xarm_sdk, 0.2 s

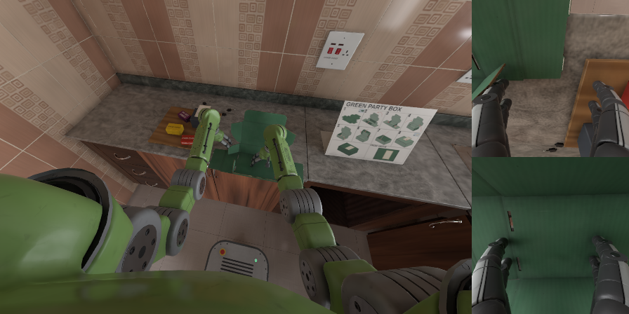R 572 -51 896, 0 0 -100, 0 100 0, 126, tips 18 -74 147, 18 74 147, -18 74 147, -18 -74 146. L 642 238 921, 22 0 -98, 0 100 0, 126, tips 18 74 146, 18 -73 147, -18 -74 147, -18 74 147. Base. Head 12 56. Camera 102 16 1640, 54 12 -83, 21 -98 0
right.set_servo_cartesian([572.1, -50.7, 896.1, 180.0, 0.2, 179.8])
right.set_gripper_position(850)
right.move_thumb(18.5, -74.1, 147.1)
right.move_index(18.4, 73.7, 146.9)
right.move_middle(-18.4, 73.8, 147.0)
right.move_ring(-18.4, -74.2, 146.4)
left.set_servo_cartesian([642.1, 237.7, 921.2, -179.8, 12.4, 179.8])
left.set_gripper_position(850)
left.move_thumb(18.5, 74.0, 146.5)
left.move_index(18.4, -73.4, 147.0)
left.move_middle(-18.4, -73.6, 147.1)
left.move_ring(-18.4, 73.9, 146.6)
base.move(0.0, 0.0, 0.0)
head.move(12.1, 56.1)

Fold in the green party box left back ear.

right.set_servo_cartesian([571.0, -51.1, 889.8, 180.0, 0.0, 179.7])
right.set_gripper_position(789)
right.move_thumb(18.4, -71.1, 148.4)
right.move_index(18.4, 71.9, 148.2)
right.move_middle(-18.4, 71.2, 147.5)
right.move_ring(-18.4, -72.2, 147.3)
left.set_servo_cartesian([606.0, 219.9, 917.3, -179.9, 6.2, 179.5])
left.move_index(18.4, -74.1, 146.7)
left.move_ring(-18.4, 73.8, 146.6)
base.move(-0.1, 0.0, 0.0)
head.move(11.9, 56.1)
